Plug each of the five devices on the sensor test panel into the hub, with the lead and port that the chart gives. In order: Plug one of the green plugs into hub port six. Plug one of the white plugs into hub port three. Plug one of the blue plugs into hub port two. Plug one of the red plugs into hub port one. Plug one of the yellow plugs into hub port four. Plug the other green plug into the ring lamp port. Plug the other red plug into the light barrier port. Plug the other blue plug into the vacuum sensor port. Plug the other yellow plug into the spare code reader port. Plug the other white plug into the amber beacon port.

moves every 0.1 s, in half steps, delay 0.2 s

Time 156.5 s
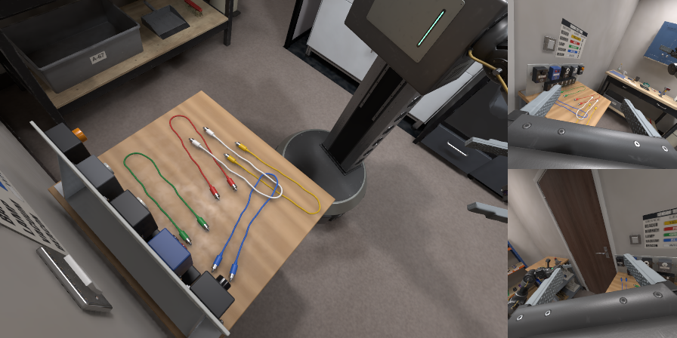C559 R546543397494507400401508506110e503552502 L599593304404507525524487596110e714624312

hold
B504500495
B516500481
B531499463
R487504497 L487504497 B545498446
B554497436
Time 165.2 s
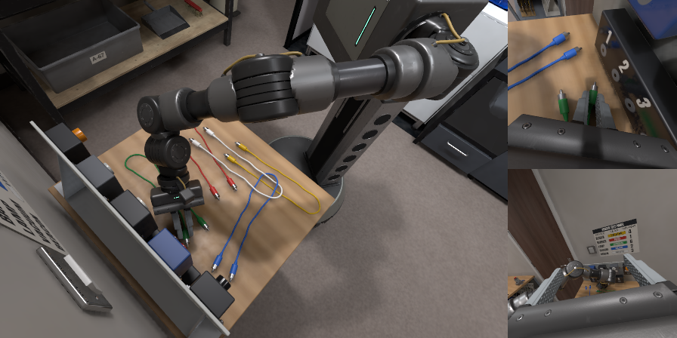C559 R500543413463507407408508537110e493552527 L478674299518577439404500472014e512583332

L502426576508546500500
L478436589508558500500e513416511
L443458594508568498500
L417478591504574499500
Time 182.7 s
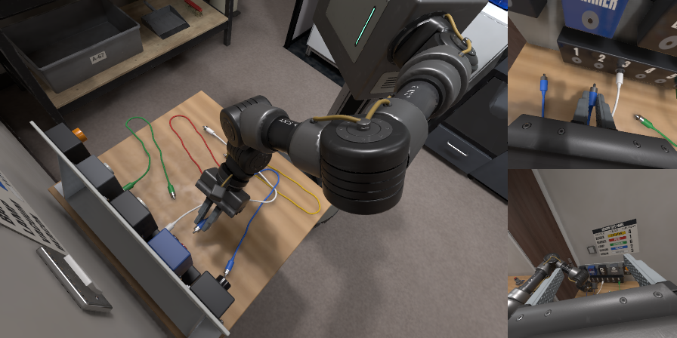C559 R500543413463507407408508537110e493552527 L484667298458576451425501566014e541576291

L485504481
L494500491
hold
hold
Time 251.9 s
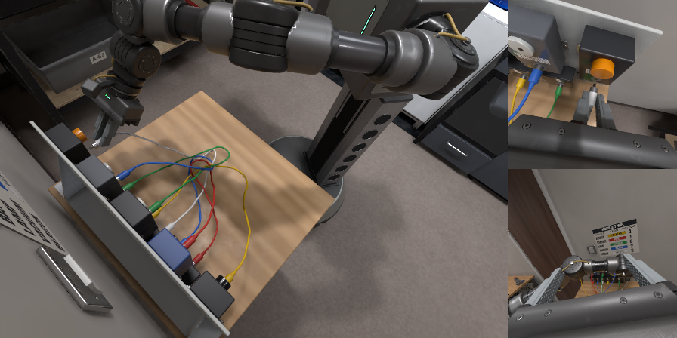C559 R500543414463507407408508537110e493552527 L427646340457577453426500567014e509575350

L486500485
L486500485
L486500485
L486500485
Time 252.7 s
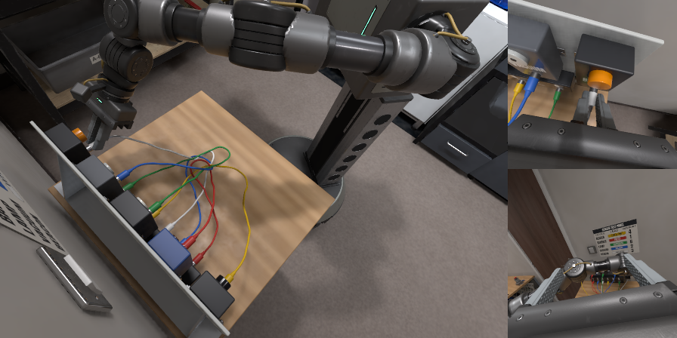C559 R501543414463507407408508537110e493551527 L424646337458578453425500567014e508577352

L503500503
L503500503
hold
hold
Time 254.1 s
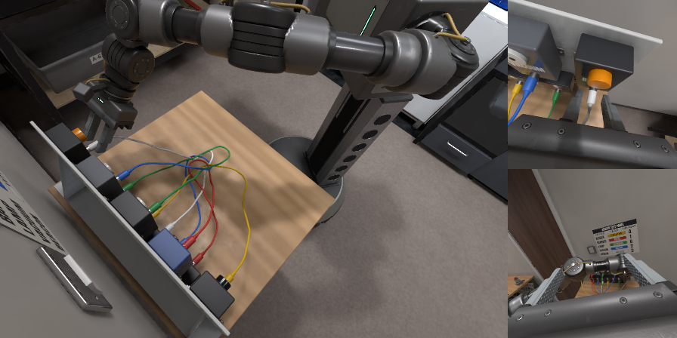C559 R500543413463507407408508537110e493552527 L424646337457577453426500567034e509576350

L538446541
L550442555
L557440565e516426514
L559446567e519416532
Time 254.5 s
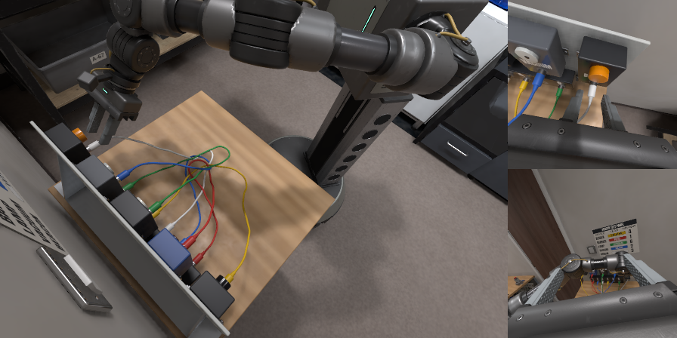C559 R500543413463507407408508537110e493552527 L429639343457577453426499567034e510568348

L558452561e521418540
L552460554e521432538
L543470544e519448532
L534478534e516460527
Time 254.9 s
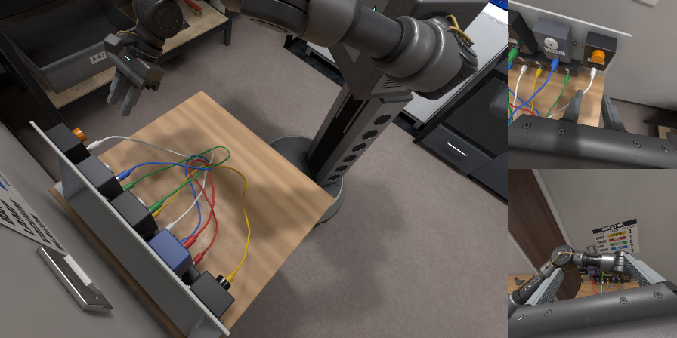C559 R500543414463507407408508537110e493552527 L440629355456577453426499567034e514552354

L520488520e509478518
hold
hold
hold
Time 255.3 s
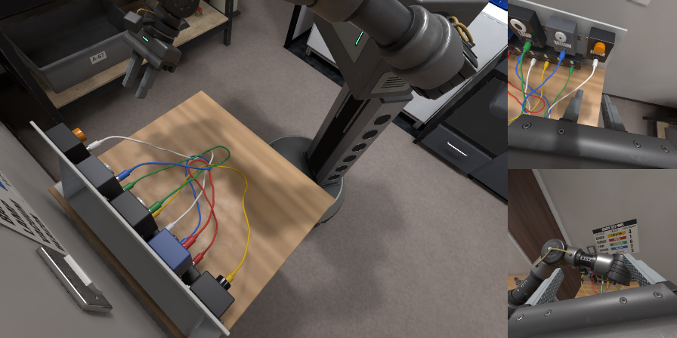C559 R500543414463507407408508537110e493552527 L446625361457577453426499567034e517547358

hold
hold
hold
hold
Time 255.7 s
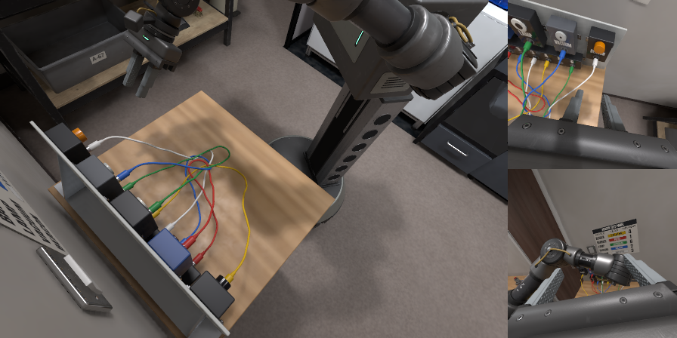C559 R500543413463507407408508537110e493552527 L446625361457577453426500567034e517547358

hold
hold
hold
hold
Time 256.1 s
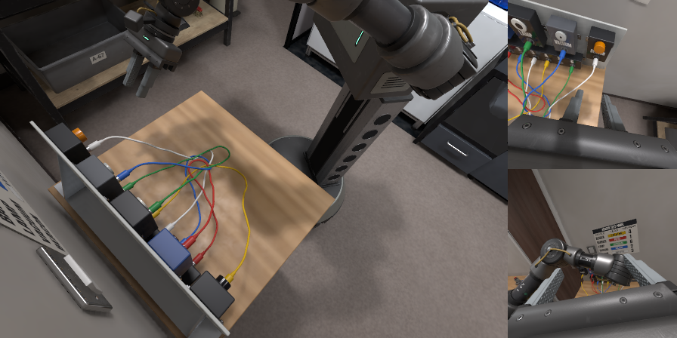C559 R500543413463507407408508537110e493552527 L446625361457577453426500567034e517547358

hold
hold
hold
hold
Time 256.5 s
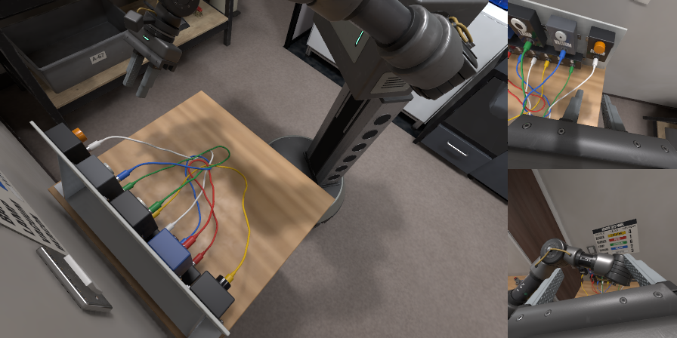C559 R500543413463507407408508537110e493552527 L446625361457577453426500567034e517547358

done
